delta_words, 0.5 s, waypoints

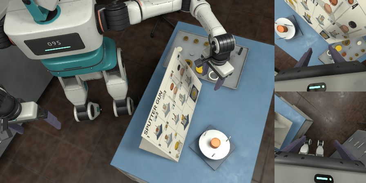R -441 769 253, 0 100 0, -100 0 -9, 128. L 212 932 492, 0 100 0, -51 0 86, 74. Base. Camera 1127, -10 89 44, 99 12 0

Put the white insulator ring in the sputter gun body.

R left 1 tipaway 0 L right 51 down 73 away 100 ccw 44 B500500500
